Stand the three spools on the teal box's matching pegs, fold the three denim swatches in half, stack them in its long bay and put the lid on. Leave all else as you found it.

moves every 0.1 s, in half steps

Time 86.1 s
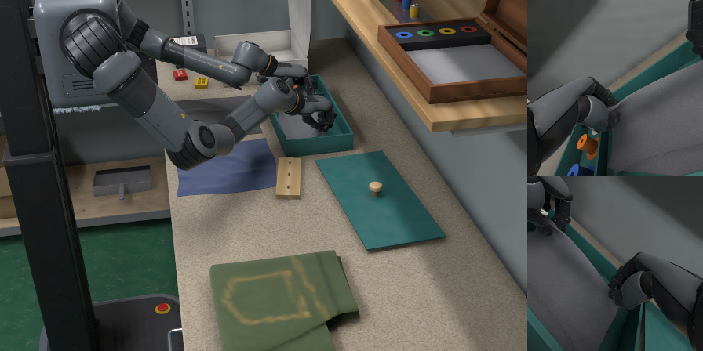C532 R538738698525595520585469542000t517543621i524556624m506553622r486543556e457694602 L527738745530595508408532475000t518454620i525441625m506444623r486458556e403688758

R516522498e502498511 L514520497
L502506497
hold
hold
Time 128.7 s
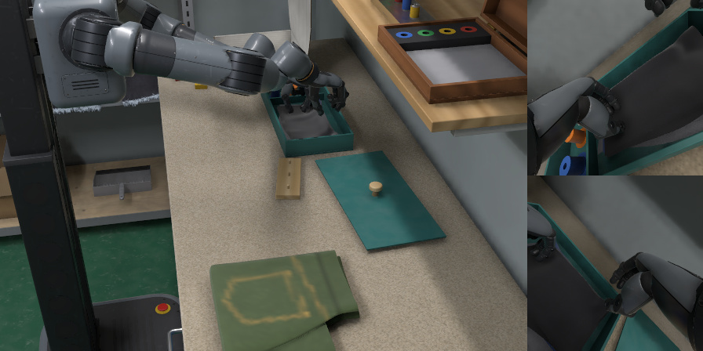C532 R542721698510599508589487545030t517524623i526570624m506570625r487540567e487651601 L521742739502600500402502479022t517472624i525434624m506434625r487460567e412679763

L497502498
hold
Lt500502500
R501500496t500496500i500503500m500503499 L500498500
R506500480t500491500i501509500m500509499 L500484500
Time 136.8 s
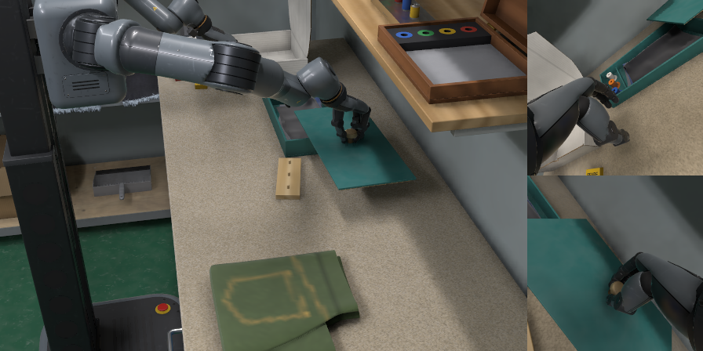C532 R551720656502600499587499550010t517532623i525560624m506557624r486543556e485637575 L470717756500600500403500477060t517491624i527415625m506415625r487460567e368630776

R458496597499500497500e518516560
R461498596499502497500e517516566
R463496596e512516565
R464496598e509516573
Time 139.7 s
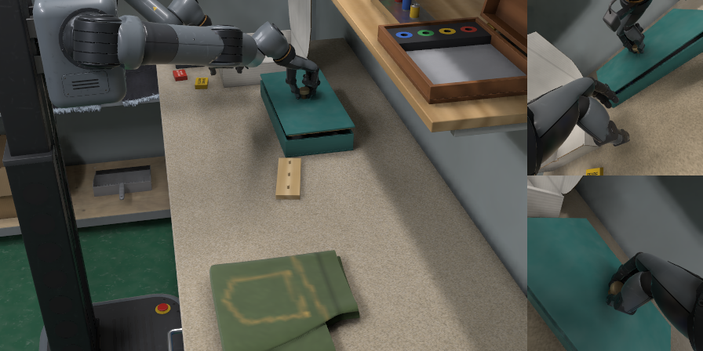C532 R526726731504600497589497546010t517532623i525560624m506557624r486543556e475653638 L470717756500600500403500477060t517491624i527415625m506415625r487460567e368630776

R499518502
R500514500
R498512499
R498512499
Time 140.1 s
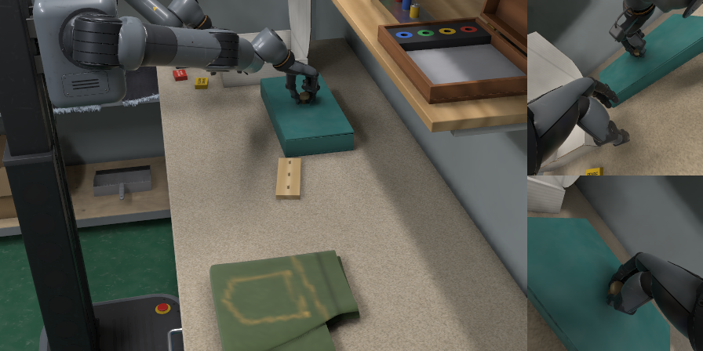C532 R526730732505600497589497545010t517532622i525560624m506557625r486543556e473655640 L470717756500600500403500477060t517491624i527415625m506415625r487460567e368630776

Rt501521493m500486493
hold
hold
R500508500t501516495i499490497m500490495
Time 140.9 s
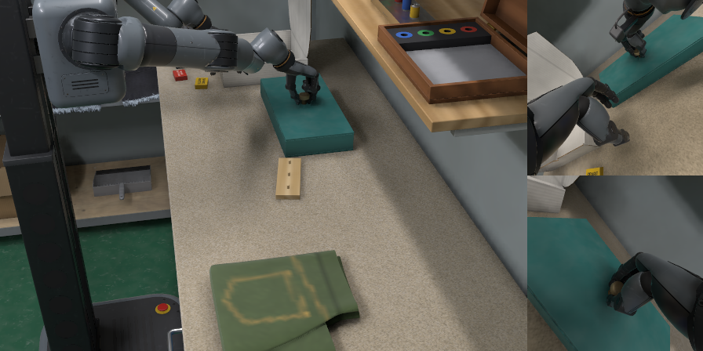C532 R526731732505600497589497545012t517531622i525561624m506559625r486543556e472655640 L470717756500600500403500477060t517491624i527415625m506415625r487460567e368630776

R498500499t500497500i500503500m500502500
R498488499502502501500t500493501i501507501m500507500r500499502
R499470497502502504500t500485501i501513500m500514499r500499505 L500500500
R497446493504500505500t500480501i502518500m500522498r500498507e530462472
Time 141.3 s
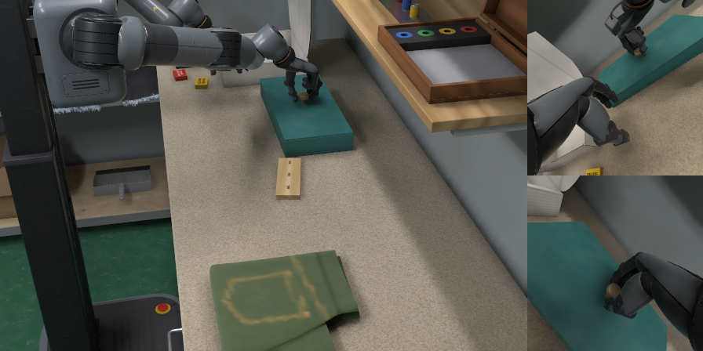C532 R526726731503600498590498544034t517520623i526572625m506571625r487541560e474654638 L470717756500600500403500477060t517491624i527415625m506415625r487460567e368630776

R489432483504500505500t500477500i502521499m500524497r500498506
R472444462503500507500t500483500i502516500m500518500r500499505
R455466444t500493500i501508500m500508501
R445484435t500500501m500501501r500500502
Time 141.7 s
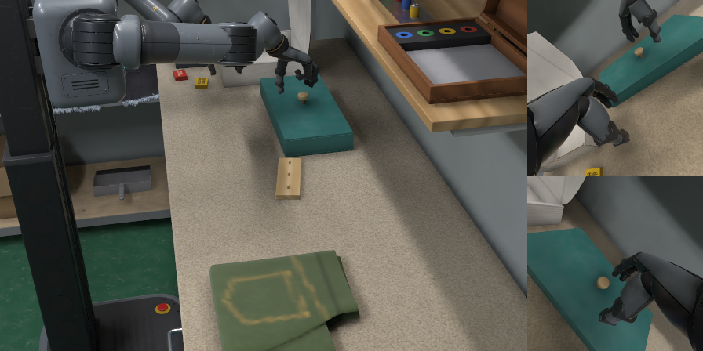C532 R519715723501600500589499545072t517502623i528590625m506591624r487540566e483646625 L470717756500600500403500477060t517491624i527415625m506415625r487460567e368630776

R443492434t500502500e525486430
R456494447e516486443
R469498463e509490468
R483500482
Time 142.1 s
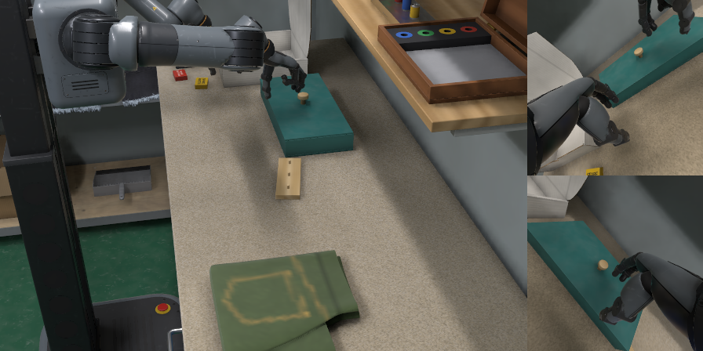C532 R510714713501600500589499545070t517504623i528590625m506591624r487540566e487643613 L470717756500600500403500477060t517491624i527415625m506415625r487460567e368630776

R494500494499500502500
hold
hold
hold
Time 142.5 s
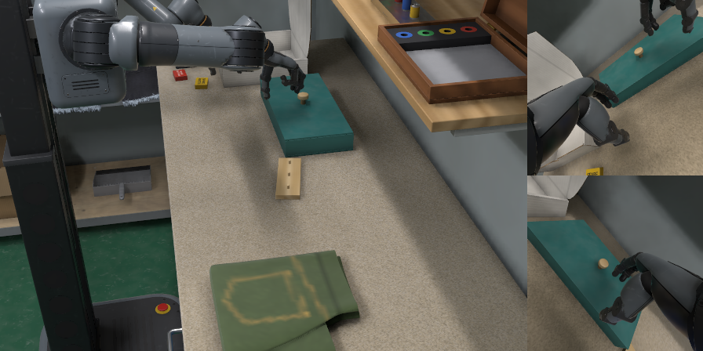C532 R510714712500600500590500545070t517504623i528590625m506591624r487540566e487643612 L470717756500600500403500477060t517491624i527415625m506415625r487460567e368630776

hold
hold
hold
hold
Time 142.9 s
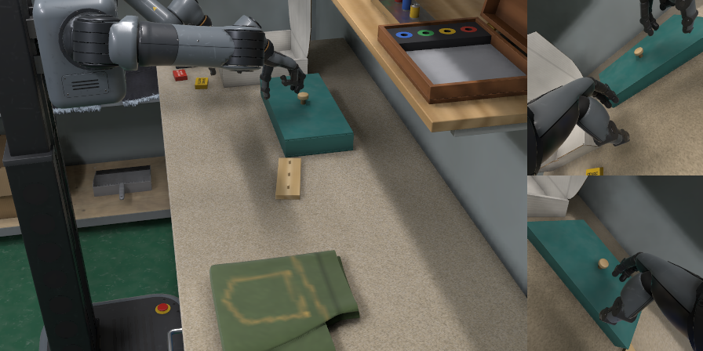C532 R510714712500600500589500545070t517504623i528590625m506591624r487540566e487643613 L470717756500600500403500477060t517491624i527415625m506415625r487460567e368630776

R500500500
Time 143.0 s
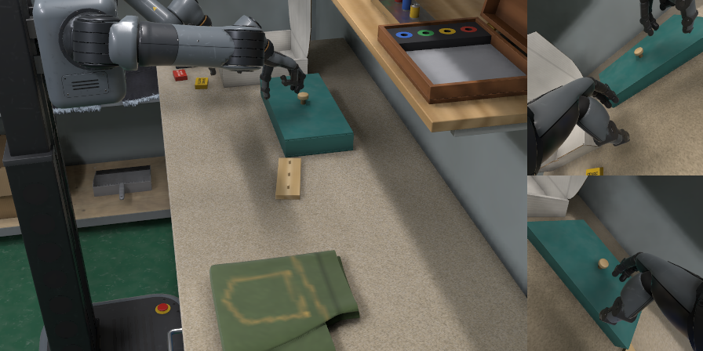C532 R510714712500600500589500545070t517504623i528590625m506591624r487540566e487643613 L470717756500600500403500477060t517491624i527415625m506415625r487460567e368630776

done
